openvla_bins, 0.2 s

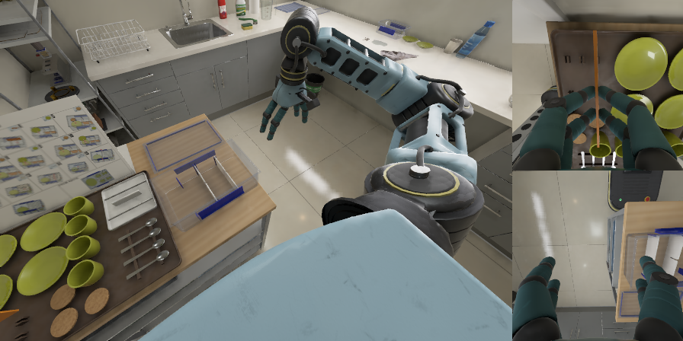R 85 -140 512, 0 56 83, -83 46 -31, 112, tips 19 -66 131, 19 66 131, -19 66 131, -19 -66 131. L -618 336 326, -1 55 84, -56 -69 45, 0, tips 19 6 131, 19 -8 131, -19 -7 131, -19 7 131. Base. Camera 579, 0 -56 -83

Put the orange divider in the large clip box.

128 128 128 128 128 128 255 128 128 128 128 128 128 128 128 128 128 128 128 155 102 131 128 128 128 0 128 128 128 128 128 128 128 128 128 128 128 128 128 128 128
